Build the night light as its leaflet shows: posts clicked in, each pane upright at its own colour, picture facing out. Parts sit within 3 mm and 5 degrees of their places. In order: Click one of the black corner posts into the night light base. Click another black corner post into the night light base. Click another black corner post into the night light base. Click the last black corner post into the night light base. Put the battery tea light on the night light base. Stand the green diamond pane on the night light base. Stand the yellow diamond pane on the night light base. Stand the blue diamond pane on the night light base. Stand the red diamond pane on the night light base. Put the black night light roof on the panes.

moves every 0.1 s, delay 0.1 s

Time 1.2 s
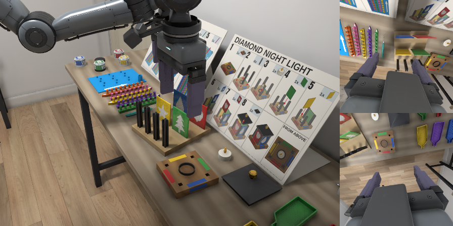C532 R506578382500600500549500413094e493484315 L497600476500600500549500413094e411567460

hold
B501504503
B505515509
B509529517
B513542525
B515551530
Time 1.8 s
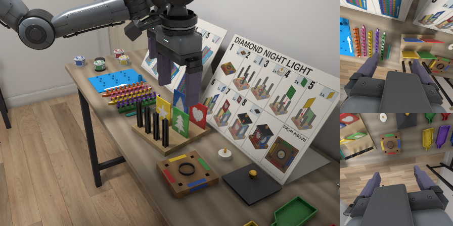C532 R505578396500600500552500415094e494485324 L492600489500600500553500415094e407567467

B516554532
B515553532
B514548529
B511538523
B508525516
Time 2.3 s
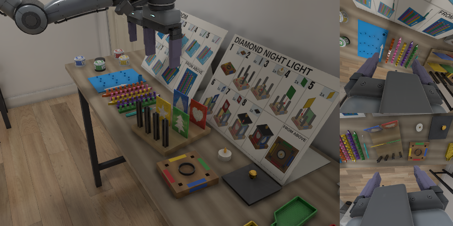C532 R495578440500600500562500422094e493484368 L472600532500600500562500422094e390567499

B504511507
hold
hold
hold
hold
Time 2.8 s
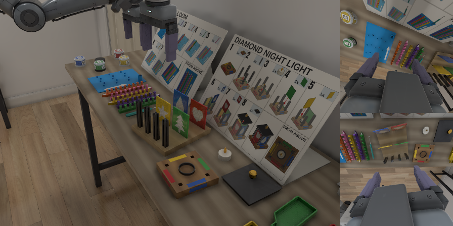C532 R494578446500600500563500423094e492484378 L468600537500600500564500423094e386567506

hold
hold
R501507497500500500460
R502515492500500500460
R504527482500500500460
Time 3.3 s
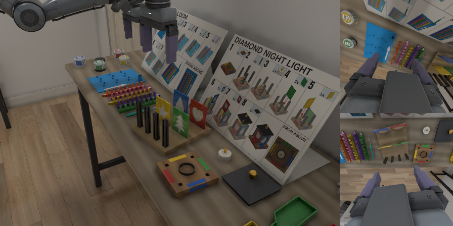C532 R494580446500600500563500423094e492485378 L468600538500600500564500423094e386567506

R506537475
R507545472500500500460
R507549473500500500460
R505550481500500499470e500531489
R503547490e500532497 Le500499500
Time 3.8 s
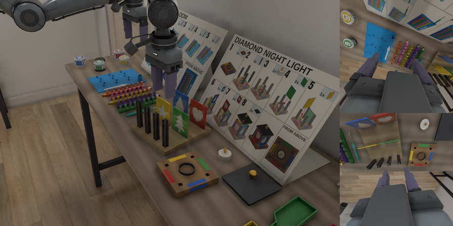C532 R498604432500600499564500423036e493496370 L468600538500600500564500423094e386567506

R501536496
R501522499
R500509500
R500502500
hold
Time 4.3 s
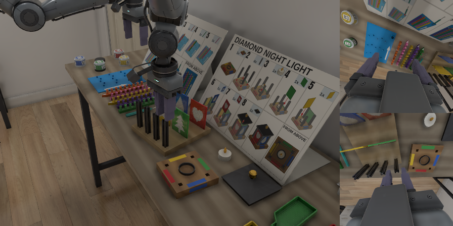C532 R498618431500600499564499423028e493507370 L468600538500600500564500423094e386566506

hold
hold
R500504500
R500510500
R499518500501500501500
R499522500
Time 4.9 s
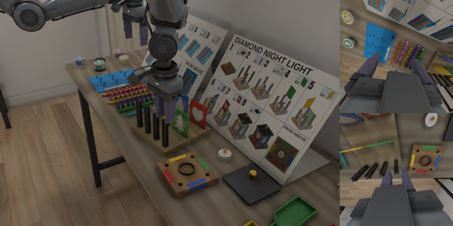C532 R498621431500600500563500423028e493508371 L468600538500600500564500423094e386566506

R500519500
R500512500
R500506500
hold
hold
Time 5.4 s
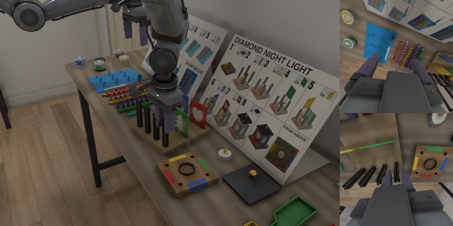C532 R498628431500600500563501423028e493512373 L468600538500600500564500423094e386566506

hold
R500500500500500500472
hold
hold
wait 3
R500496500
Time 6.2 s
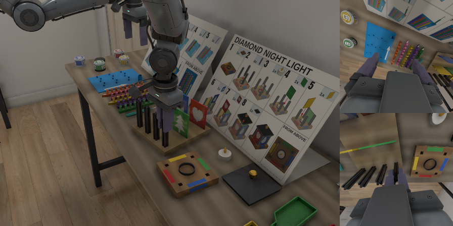C532 R498628431500600500564501423013e493512373 L468600538500600500564500423094e386566506

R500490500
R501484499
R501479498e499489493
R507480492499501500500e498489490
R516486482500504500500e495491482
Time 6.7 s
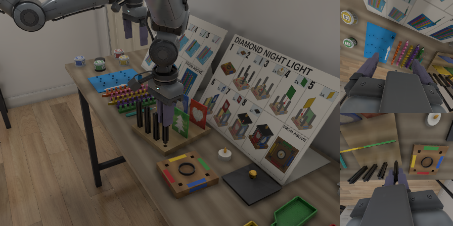C532 R498621430500600500564501423014e493509370 L468600538500600500564500423094e386567506

R525493471500506500500
R531497464500507500500
R534500460500508500500
R535501460500509499500
R533502463499508499500
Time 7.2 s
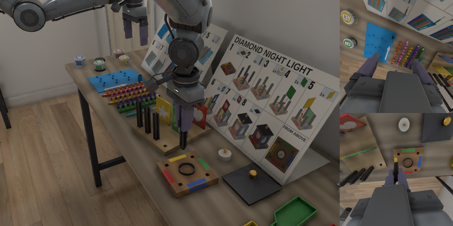C532 R513617414499600500554501416013e489507358 L468600538500600500564500423094e386567506

R528504468499506500500
R520506477500505500500
R511508488
R504508495
R501506499
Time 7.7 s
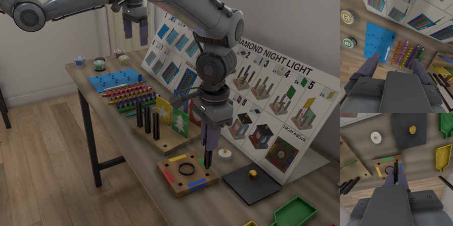C532 R526620399500600500545500411013e487508353 L468600537500600500564500423094e386567506

hold
hold
hold
R499501501
R499504501
R500505500
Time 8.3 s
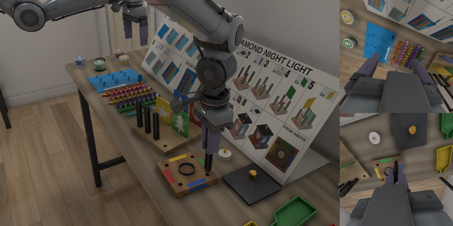C532 R526622399500600500545500411013e487509354 L468600538500600500564500423094e386567506

R500505500
R500505500
R500505500
R500505500
R500506500
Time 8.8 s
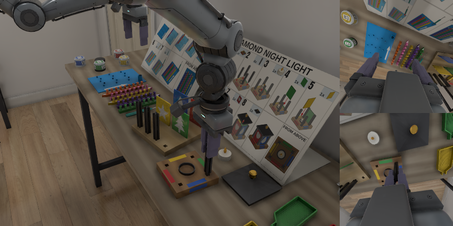C532 R526625399500600500545500411013e487510355 L468600538500600500564500423094e386567506

hold
R500501500
hold
hold
R499505500500501500500
R499509500
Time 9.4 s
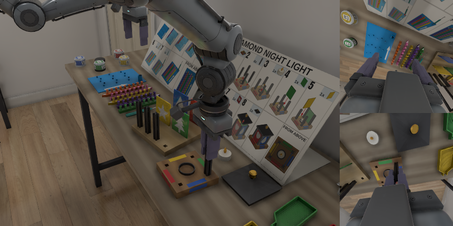C532 R526626399500600500545500411013e488511356 L468600538500600500564500423094e386567506

R498510500
R497513500
hold
R497512500
R498507500
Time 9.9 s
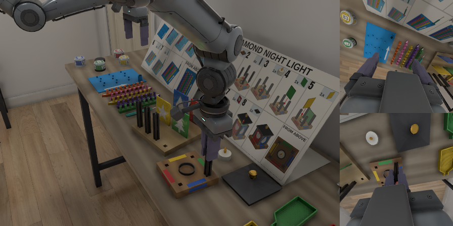C532 R526627399500600500544500410013e488511356 L469600537500600500564500423094e386566506

R499502500
R499501500
hold
hold
hold
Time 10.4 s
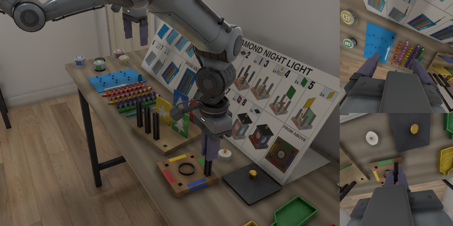C532 R526627399500600500544500410013e488511356 L468600538500600500564500423094e386567507

R500501501500500500515
hold
hold
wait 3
R500499499
R500493500
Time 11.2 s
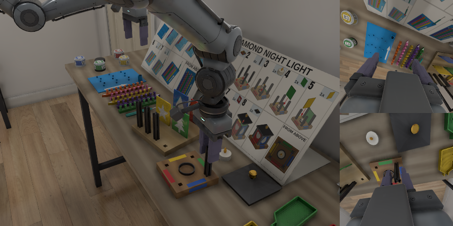C532 R526627399500600500544500410028e488511356 L468600538500600500564500423094e386567506

R500484500
R500473500
R500465501
R496470505500499500500
R489480512500498501500
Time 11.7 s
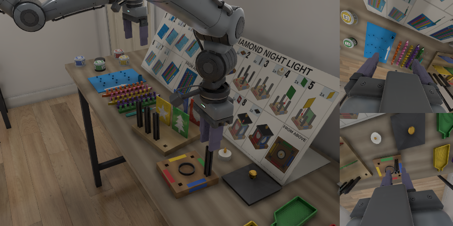C532 R526616399500600500544500410028e486508351 L468600538500600500564500423094e386566506

R478490525500496501500
R470495536500494500500e508496512
R465498542500494500500
R463499544500493500500
R462502544500493500500
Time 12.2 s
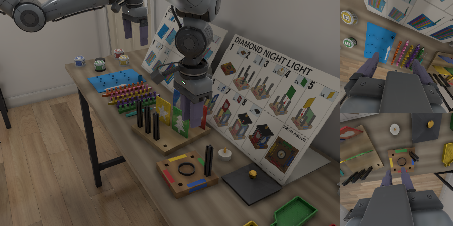C532 R513610414500600500551500414028e487505355 L468600538500600500564500423094e386567507

R463505543500493500500
R466509539500494501500e512503536
R471514533500495501500
R482515522500496500500
R491514510
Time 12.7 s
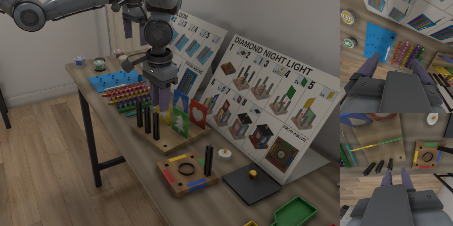C532 R493614436500600500562500421028e494508373 L468600538500600500564500423094e386566507

R498508503
hold
hold
hold
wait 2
R500500499
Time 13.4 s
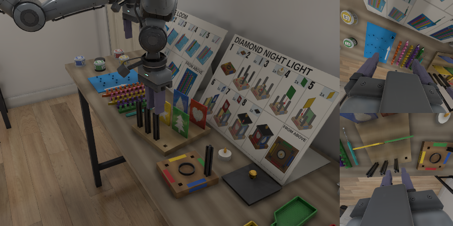C532 R491617439500600500563500422028e494510377 L468600538500600500564500423094e386567506

hold
hold
hold
R500504500
R500510500501499500500
R500518500
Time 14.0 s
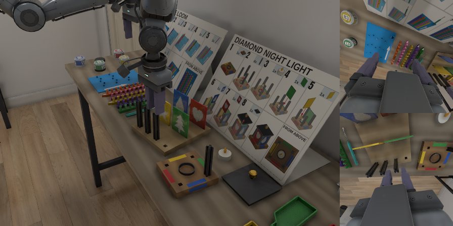C532 R491618439500600500563500422028e494510376 L468600538500600500564500423094e386567506

R500522499
R500519500
R500512500
R500506500
hold
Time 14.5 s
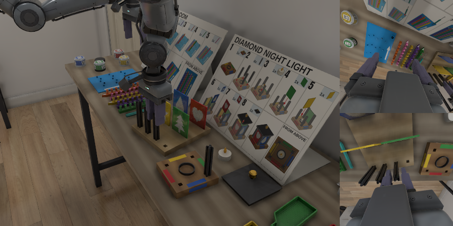C532 R491627439500600500564500423028e494515378 L468600538500600500564500423094e386567507

hold
hold
R500500500500500500472
hold
hold
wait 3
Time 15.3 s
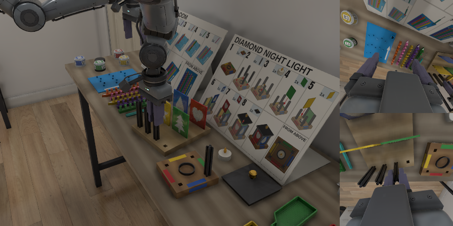C532 R491628439500600501564500423013e494515379 L468600538500600500564500423094e386567506

hold
hold
R500496500
R500489500e501491499
R501483499
R503478497499501500500
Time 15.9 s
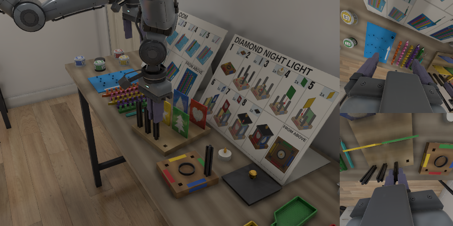C532 R491625439500600501564500423013e494514378 L468600538500600500564500423094e386567506

R511480490499503500500
R522487481500506500500
R533495472500508501500
R539498466500510500500
R540500466500510499500e493495478
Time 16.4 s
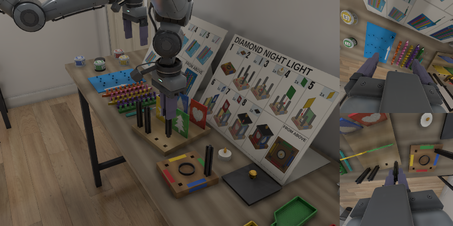C532 R503617429499600500555500417013e492509369 L468600538500600500564500423094e386567506

R536504469500509500500
R526507477500507500500
R513509488500504500500
R505509495
R502506500
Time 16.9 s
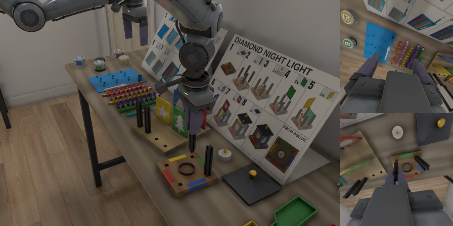C532 R517621417499600500544501410013e490509362 L468600538500600500564500423094e386567506

hold
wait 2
R500501499
R500504499
R500505499
R500505500
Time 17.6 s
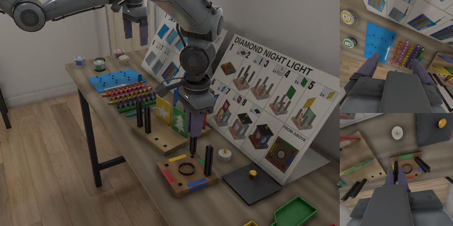C532 R517622417500600500544500410013e490510363 L468600538500600500564500423094e386567506

R500505501
R500505501
R500505500
R500505500
R500504500
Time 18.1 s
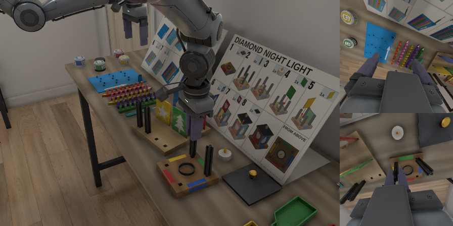C532 R517625417500600500544501410013e491512364 L468600538500600500564500423094e386567506

R500502500
hold
hold
R499504500
R498508499499500499500
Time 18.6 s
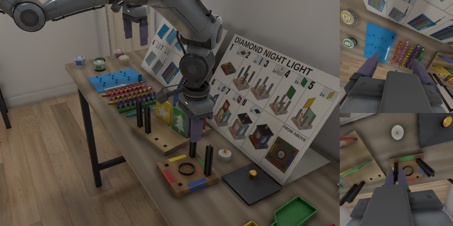C532 R517627417500600500544501410013e491512364 L468600538500600500564500423094e386567506

R498510499
R497513499
hold
hold
R498507499
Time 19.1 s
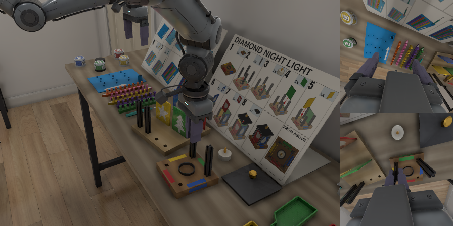C532 R517627417500600500544500410013e491513365 L469600537500600500564500423094e386566506

R499502499
R500501499
hold
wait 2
R500501499500500500515
hold
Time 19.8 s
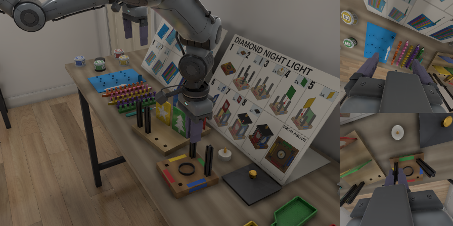C532 R517627417500600500544500410013e491513364 L468600538500600500564500423094e386567507

hold
hold
hold
hold
R500498500
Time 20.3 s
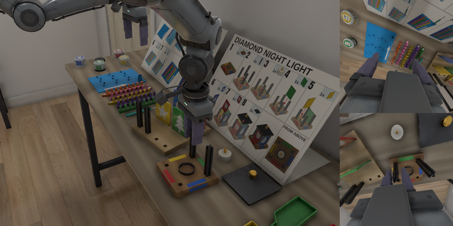C532 R517627417500600500544500410028e491513364 L468600538500600500564500423094e386567506

R500492500
R500485500e500491497
R499474501
R497467504
R488472511500498500500
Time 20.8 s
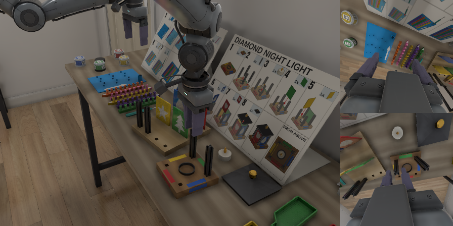C532 R517618417501600500544500410028e490509362 L468600538500600500564500423094e386567506

R477481522500495500500
R467491531499493501500
R461497538499492500500e509499525
R458500540500492500500e510499532
R459501539500492500500e509502534
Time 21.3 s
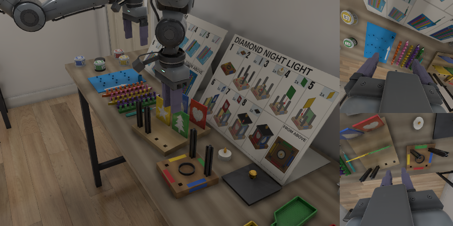C532 R500611432501600500554499416028e492507367 L468600538500600500564500423094e386566507

R463506535500492501500e507506535
R469511530500494501500e505508534
R481514519501496500500e503507522
R492515507
R498508501
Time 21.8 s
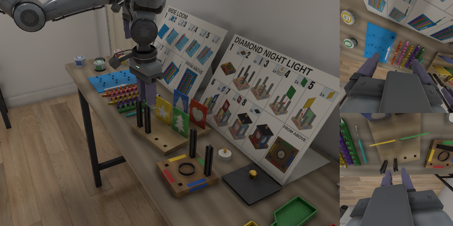C532 R484616447501600500563500423028e495509384 L468601538500600500564500423094e386567507

hold
hold
hold
R499505500
R499510500
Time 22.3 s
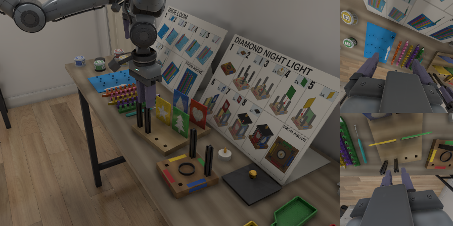C532 R484618447501600500563500423028e495511385 L468600538500600500564500423094e386567507

R500517500
R501522499
R500519499
R500513500
R500506500
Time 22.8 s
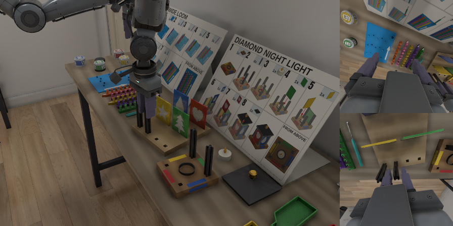C532 R484627447500600500563500423028e495516387 L468600538500600500564500423094e386567507

R500502500
hold
hold
R500500500499499500472
hold
R500500500500500500500
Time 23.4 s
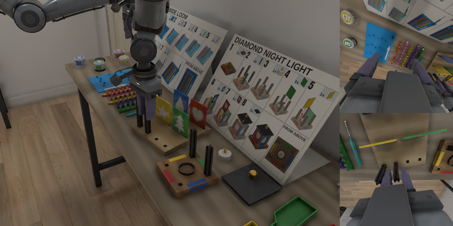C532 R484628447501600499564499423028e495517388 L468600538500600500564500423094e386567507

hold
hold
R500500500
R500498500
R500492500
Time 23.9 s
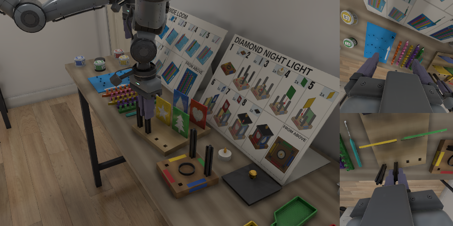C532 R484628447500600500564499423013e495517388 L468600538500600500564500423094e386567507

R500486500
R501481497
R503479492500501501500e500486488
R509484478500503501500e498486475
R515492464500504500500
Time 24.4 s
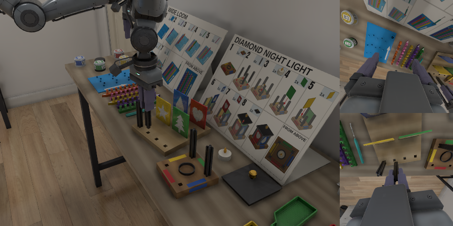C532 R485619444500600500563500422013e495512384 L468600538500600500564500423094e386567507

R518497453500505500500
R521498448500506500500
R522499447500507500500
R521500447499506500500
R521501446499506500500e479495459
